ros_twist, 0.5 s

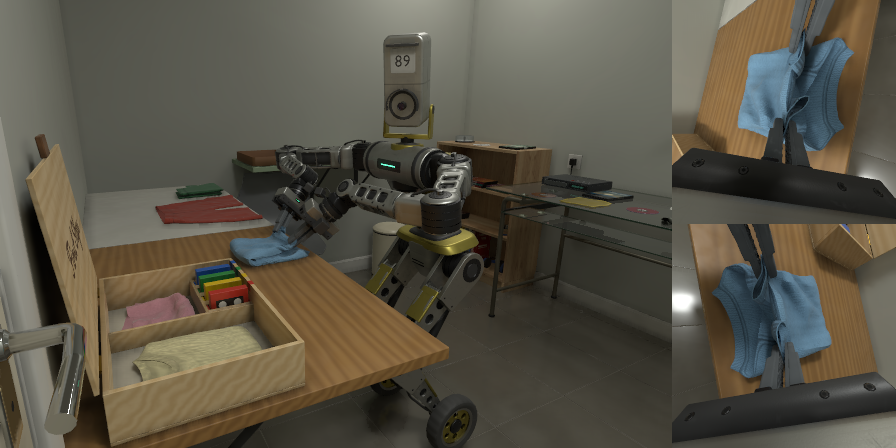R 455 -78 51, 64 37 -67, 73 -3 68, 5. L 459 37 49, 61 -43 -66, -72 3 -69, 6. Base. Camera 950 1094 423, -49 -83 -27, -86 51 1

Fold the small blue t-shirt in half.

right_twist: {linear: {x: -0.005, y: 0.001, z: -0.010}, angular: {x: 0.01, y: -0.08, z: 0.00}}
right_gripper: {position: 0.004}
left_twist: {linear: {x: -0.005, y: 0.000, z: -0.011}, angular: {x: 0.00, y: -0.07, z: 0.00}}
left_gripper: {position: 0.005}
cmd_vel: {linear: {x: 0.000, y: 0.000}, angular: {z: 0.000}}
